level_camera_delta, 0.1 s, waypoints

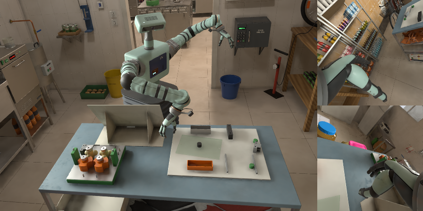R -17 846 1072, 0 100 0, -87 0 -48, 44, tips 13 11 104, 20 68 105, 6 68 105. L 441 675 1855, 0 100 -1, -78 0 62, 81, tips 13 10 103, 18 -89 104, 3 -89 105. Base. Camera 1003, -5 53 85, 100 9 0

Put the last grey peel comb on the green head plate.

R498501498500501500501t500500500i500500500m500499500 L497498498501500500500t500500500 B582530534
